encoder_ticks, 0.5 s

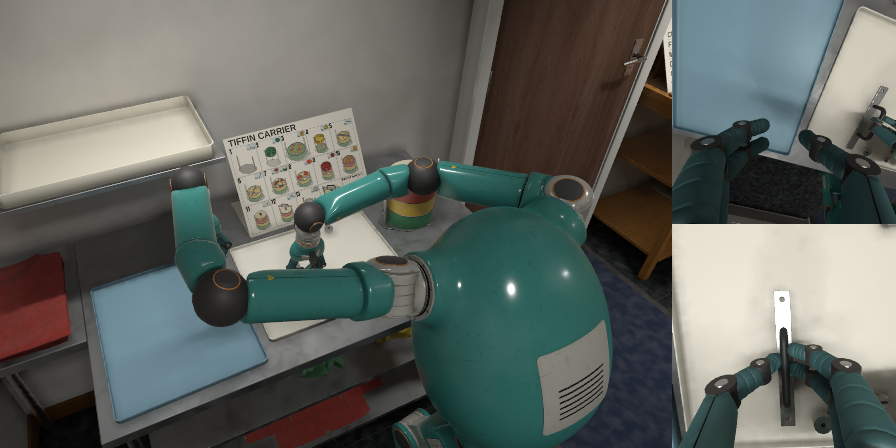R joints 120 -7 -80 57 -100 85 5, 421 254 853, 22 -1 -98, -9 -100 -1, 5, tips 0 -11 145, 12 12 147, -12 12 146. L joints 89 112 -60 100 -71 93 -66, 412 497 1005, 0 0 -100, 17 -98 0, 31, tips 0 25 145, 12 -24 146, -12 -24 147. Torso joints 414. Base. Camera -462 655 1844, 66 -37 -65, -50 -87 -1
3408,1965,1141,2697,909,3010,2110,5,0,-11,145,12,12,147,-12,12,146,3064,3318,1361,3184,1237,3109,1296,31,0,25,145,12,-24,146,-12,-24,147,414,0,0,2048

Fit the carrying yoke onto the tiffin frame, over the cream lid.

3428,1989,1162,2716,927,3035,2122,0,0,-3,142,12,6,145,-12,6,145,3064,3318,1361,3184,1237,3109,1297,31,0,24,145,12,-23,146,-12,-24,147,414,0,0,2048
